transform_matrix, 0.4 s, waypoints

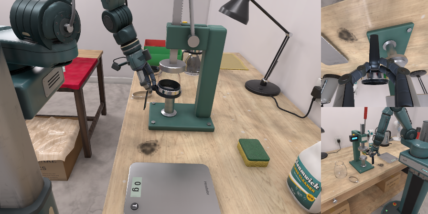R 213 -346 1037, -7 -44 -90, 99 -16 0, 16, tips 0 -15 121, 10 15 123, -10 15 123. Camera -442 -354 1351, 86 -4 -51, -1 -100 5
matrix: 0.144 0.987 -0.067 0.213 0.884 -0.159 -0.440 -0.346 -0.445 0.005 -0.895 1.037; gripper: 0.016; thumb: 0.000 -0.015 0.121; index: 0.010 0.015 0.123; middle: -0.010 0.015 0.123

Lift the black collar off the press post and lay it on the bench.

matrix: 0.305 0.949 -0.078 0.155 0.918 -0.315 -0.243 -0.350 -0.255 0.002 -0.967 1.020; gripper: 0.000; thumb: 0.000 0.005 0.112; index: 0.010 -0.002 0.115; middle: -0.010 -0.002 0.116
